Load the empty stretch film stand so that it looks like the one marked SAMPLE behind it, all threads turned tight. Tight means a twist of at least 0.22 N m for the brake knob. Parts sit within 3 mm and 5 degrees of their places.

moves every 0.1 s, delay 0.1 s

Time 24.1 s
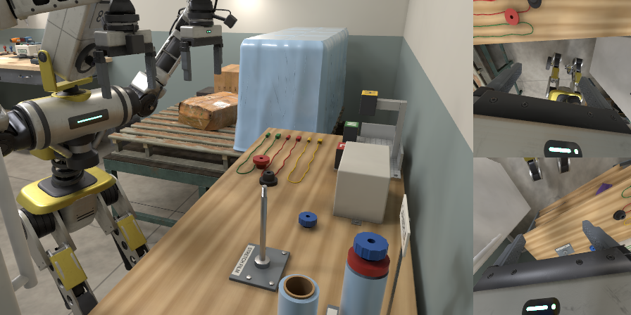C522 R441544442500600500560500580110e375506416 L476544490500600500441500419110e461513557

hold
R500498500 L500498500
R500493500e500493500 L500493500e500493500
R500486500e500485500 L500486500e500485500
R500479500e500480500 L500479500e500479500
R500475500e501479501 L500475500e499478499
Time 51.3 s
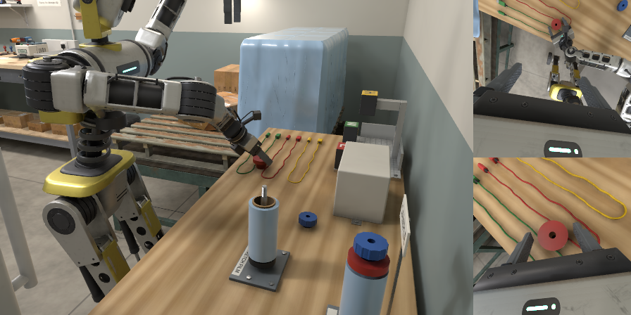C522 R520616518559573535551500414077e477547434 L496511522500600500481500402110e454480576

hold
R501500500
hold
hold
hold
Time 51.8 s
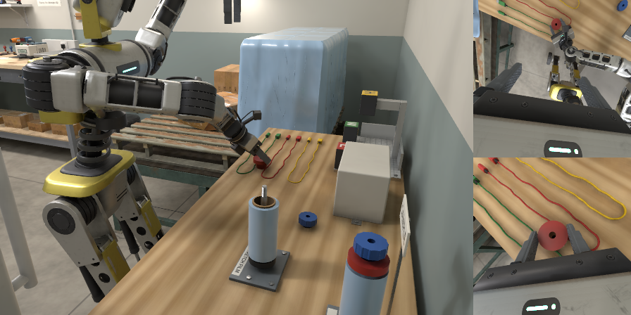C522 R520616518559573535551500414055e477547434 L496511522500600500481500402110e454480576

R499490497501502500500
R499477494501504500500
R500461490500507500500
R500450486500510500500
R500445475500513500500
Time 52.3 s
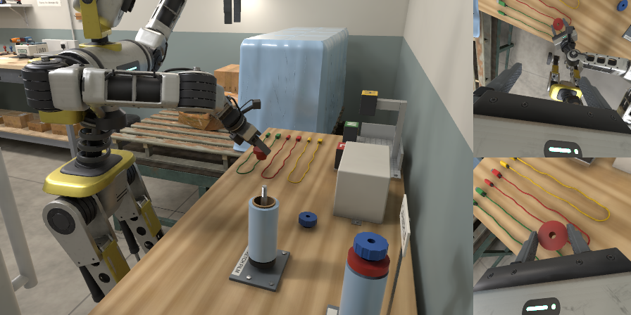C522 R520601514562573529542501409055e478538430 L496511522500600500481500402110e454480576

R498448464500515500500e497463478
R497458451499517500500
R496469442499518500500
R496477436500519500500
R496481433500519500500
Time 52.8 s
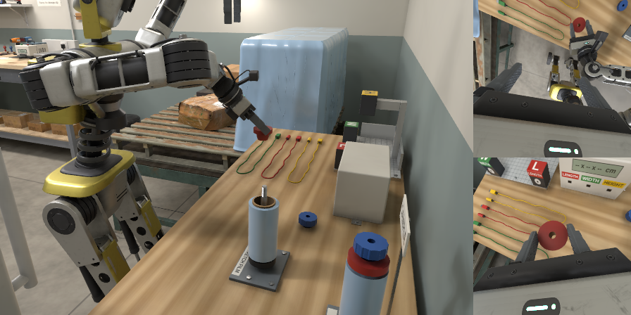C522 R519580488568572509513500401055e475523413 L496511522500600500481500402110e454480576

R496484432500519501500
R495484433500518501500
R495483433500518500500
R495483433499519500500
R494483433499519500500e472489464
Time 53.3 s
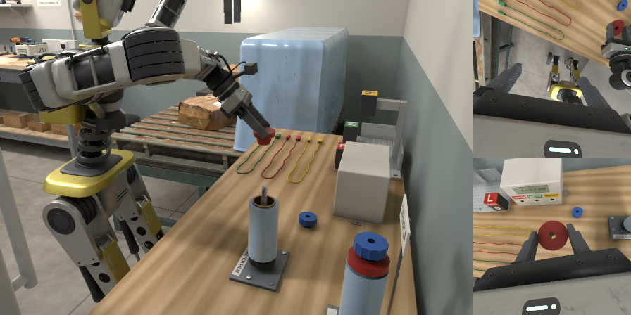C522 R517570449567573484476500403055e465517390 L496511522500600500481500402110e454480576

R494484433500518500500
R494487433500518500500
R494491435500517501500
R494497438499516501500
R494501441499515500500
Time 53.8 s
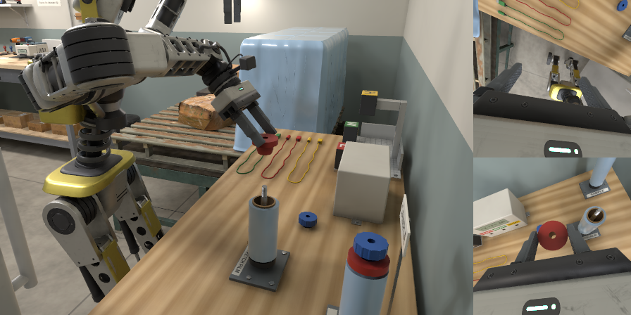C522 R515565414558573464448500415055e449517373 L496511522500600500481500402110e454480576

R494504444500514500500e473506480
R495505448500512500500e475506483
R496504460499509500500e481504488
R497503473499507500500e489504493
R499501487
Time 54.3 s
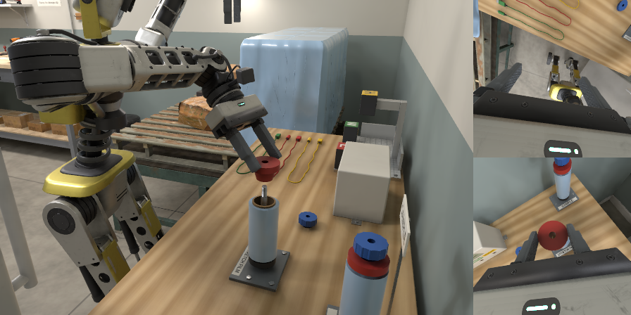C522 R514567392551573454433500425055e438520364 L496510522500600500481500402110e454480576

hold
hold
hold
R500504501
R499509501
R499515501
